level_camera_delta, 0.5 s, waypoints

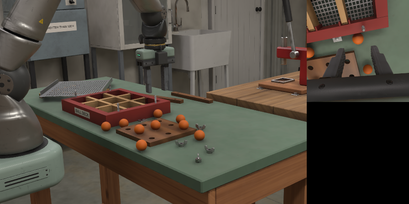R -2 272 1287, 0 100 0, 86 0 51, 44. Base. Camera 369, -1 24 97, 100 5 0

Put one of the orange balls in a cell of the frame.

R500579499500500500500
